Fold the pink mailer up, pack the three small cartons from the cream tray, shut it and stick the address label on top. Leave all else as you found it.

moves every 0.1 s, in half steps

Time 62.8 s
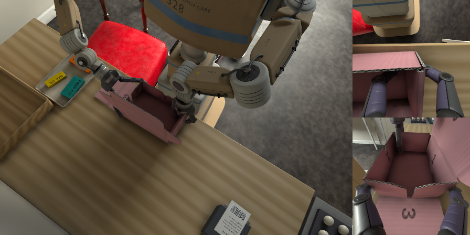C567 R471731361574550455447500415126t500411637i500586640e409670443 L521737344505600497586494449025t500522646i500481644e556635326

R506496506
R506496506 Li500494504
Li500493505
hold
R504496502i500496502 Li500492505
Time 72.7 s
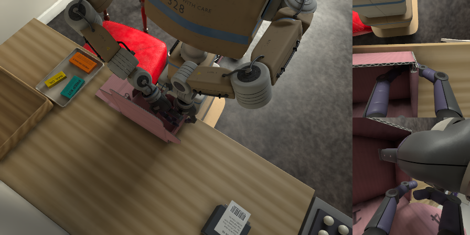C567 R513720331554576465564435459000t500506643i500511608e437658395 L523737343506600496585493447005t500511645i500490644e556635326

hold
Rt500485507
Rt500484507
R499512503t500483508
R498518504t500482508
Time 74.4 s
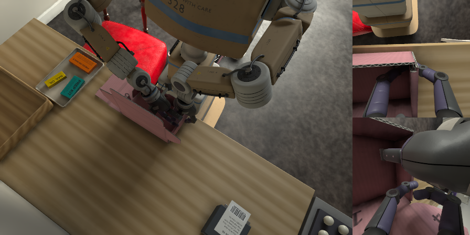C567 R513721332555575464564434459000t500507642i500511608e437658395 L523737343506600496585493447005t500511645i500490644e556635326

R498526504t500466512
R496532505t500465512
Rt500464513
R496530505t500462513
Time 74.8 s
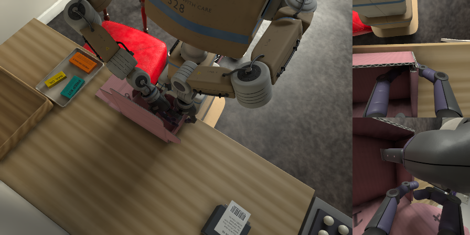C567 R513721332555575464563434460000t500508641i500511608e436658395 L523737343506600496585493447005t500511645i500490644e556635326

Rt500457514
Rt500455514
hold
hold
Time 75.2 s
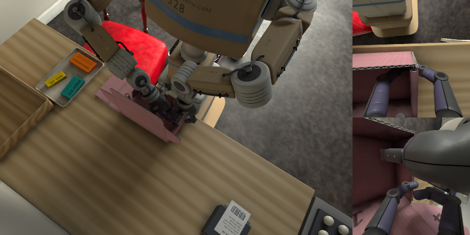C567 R513721332556575464563434460000t500508642i500511608e436658396 L523737343506600496585493447005t500511645i500490644e556635326

Rt500455513
hold
R498522504t500456513 L503500501501500502500t500497499i500502500
R499494503 L503498501505502509500t500499500i500501500
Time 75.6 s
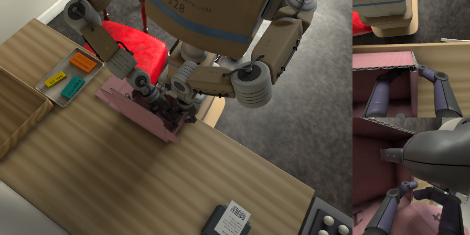C567 R513721332556575464563434460000t500506643i500511608e436658395 L523737343506600496585493447005t500511645i500490644e557635326

R496466505505502504500 L503496501507502512500t500502500i500499500
R484454516507506501500 L503492501505502509500t500504500i500496500
R466454533511514496500t500472504 L501488502t500508500i500493500
R441458554517524490500t500515496 L499484505t500509501i500491501
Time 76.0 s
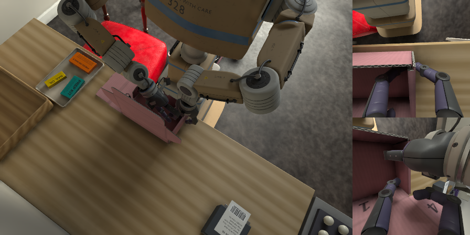C567 R509713334554576465561436453030t500465655i500511608e432654397 L523736343500600500584500446013t500516645i500486645e561634323

R419470572522530485500t500528494e420490562 L500478504
R408478578525534483500t500526494 L500470504
R408480578527534482500t500515496 L502460503i500498501
R407480579527536482500t500511496 L503450501
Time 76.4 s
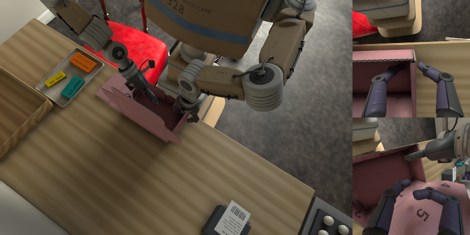C567 R491708349554576465540440431002t500493649i500511608e415653412 L523730343500600500584500446026t500522646i500479646e562630323

R408482580528536484500 L501440502e509454500
R413486582528536484500 L500426504501506502500e511444503
R419492588527536482500 L498426508500518504500
R430504595527536482500 L496452516497542511500
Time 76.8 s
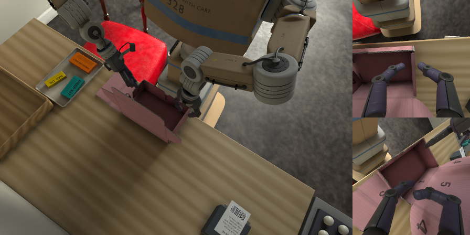C567 R473705365554576464514451414000t500500647i500511608e403651434 L522717344498600500581501442027t500522646i500478647e565620323

R440516601527534482500 L493484525495562515500
R449526605527534482500 L491498528494572517500
R458532604526534485500 L492500526495572519500
R469538607528536484500 L492500526495572519500e518502492
